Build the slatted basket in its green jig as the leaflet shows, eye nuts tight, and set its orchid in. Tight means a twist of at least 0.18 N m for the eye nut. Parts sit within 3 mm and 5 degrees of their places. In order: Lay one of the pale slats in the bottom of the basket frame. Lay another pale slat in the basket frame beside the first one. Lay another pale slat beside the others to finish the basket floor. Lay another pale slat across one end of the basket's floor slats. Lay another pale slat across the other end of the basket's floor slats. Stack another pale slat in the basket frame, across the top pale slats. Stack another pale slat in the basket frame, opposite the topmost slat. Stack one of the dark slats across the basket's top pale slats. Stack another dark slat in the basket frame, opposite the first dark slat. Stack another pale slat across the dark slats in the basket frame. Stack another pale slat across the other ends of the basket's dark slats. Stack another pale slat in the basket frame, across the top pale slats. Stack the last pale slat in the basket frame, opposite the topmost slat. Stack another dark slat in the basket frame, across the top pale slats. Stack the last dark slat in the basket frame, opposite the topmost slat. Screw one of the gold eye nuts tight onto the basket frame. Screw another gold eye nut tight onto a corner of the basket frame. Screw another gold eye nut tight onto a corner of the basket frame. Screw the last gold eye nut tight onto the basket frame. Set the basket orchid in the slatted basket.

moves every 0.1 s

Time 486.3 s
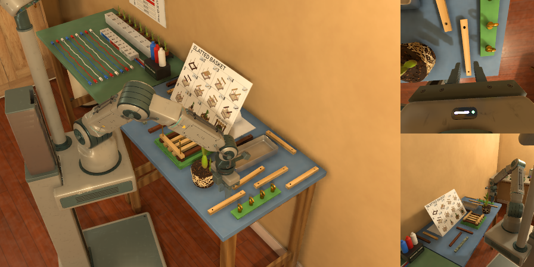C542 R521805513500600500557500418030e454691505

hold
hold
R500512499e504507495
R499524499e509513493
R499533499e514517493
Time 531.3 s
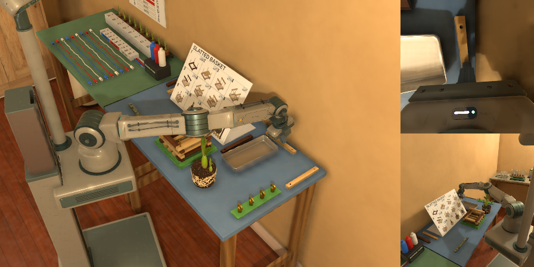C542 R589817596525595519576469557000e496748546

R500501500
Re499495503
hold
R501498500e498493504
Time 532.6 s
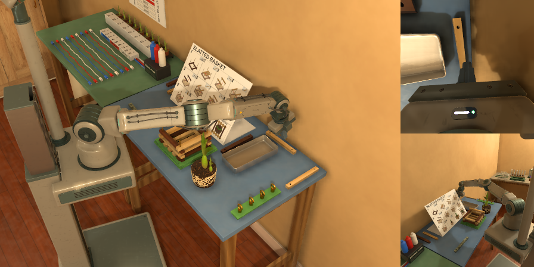C542 R589809596525595519576469557000e496740548

R500474500e500475500
R500479500e500478500
R500487500e500486500
hold
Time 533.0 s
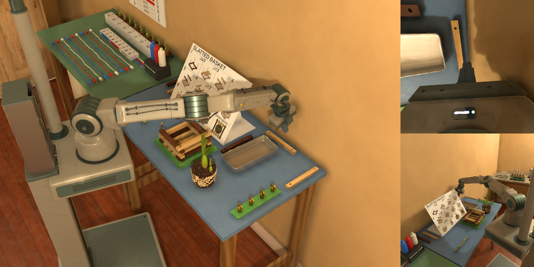C542 R589801596525595519576469557000e496731548

hold
hold
hold
hold
hold
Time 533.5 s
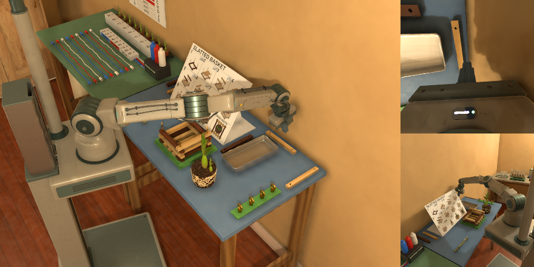C542 R589801596525595519576469557000e496731548

Re499492506
Re498487511
Re498487512
R500500499e498489512
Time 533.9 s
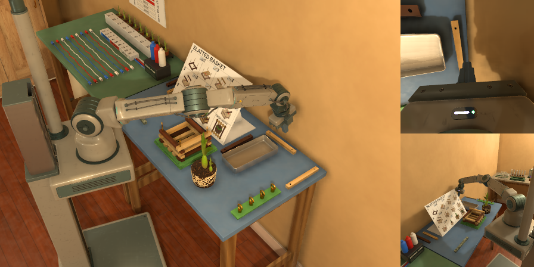C542 R589802596525595519576469557000e495727551

Re498489513
Re498491513
R500499500e497492512
Re497493512
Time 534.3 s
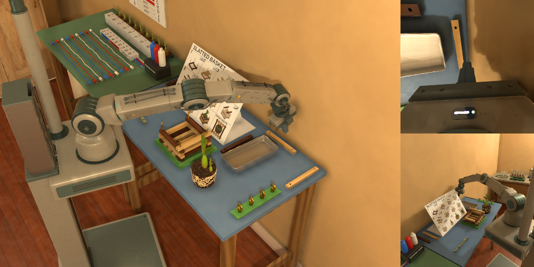C542 R589802596525595519576469557000e494724556

hold
Re498497507
hold
hold
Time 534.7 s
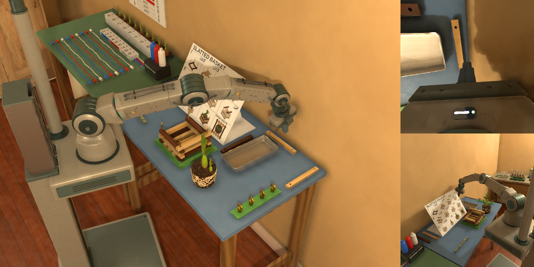C542 R589802596524595519576469557000e494722559

hold
hold
R500508500500500500526
R499517500
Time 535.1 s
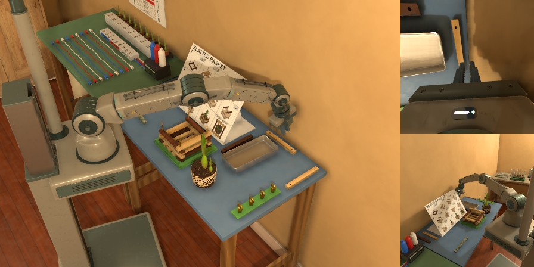C542 R589803596525595519576469557025e494723559

R498528500499500501500
R498532500
R499530501
R500524500
